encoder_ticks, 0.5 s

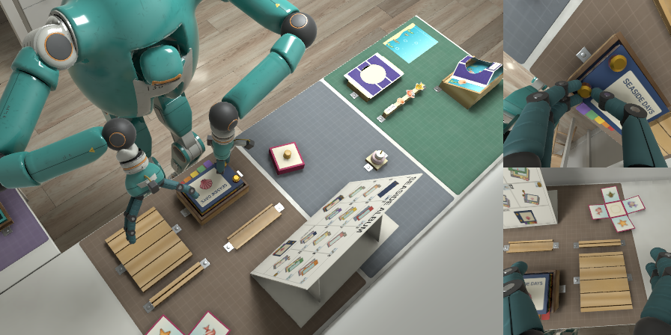R joints 52 68 -32 131 48 -90 153, 489 -254 995, 63 -3 -77, -1 -100 3, 126, tips 0 -93 133, 12 92 135, -12 91 135. L joints 97 32 -87 98 -90 76 39, 404 -8 878, -1 0 -100, 69 -72 -1, 12, tips 0 14 145, 12 -16 146, -12 -14 146. Torso joints 474. Base. Camera 914 -427 2016, -34 36 -87, 65 76 6
2635,2818,1683,3542,2591,1025,3793,126,0,-93,133,12,92,135,-12,91,135,3154,2416,1059,3166,1021,2914,2495,12,0,14,145,12,-16,146,-12,-14,146,474,0,0,2048

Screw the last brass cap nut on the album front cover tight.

2636,2819,1684,3541,2592,1025,3792,126,0,-93,133,12,92,135,-12,91,135,3164,2416,1050,3174,1023,2908,1777,0,0,6,142,12,-6,142,-12,-5,143,474,0,0,2048
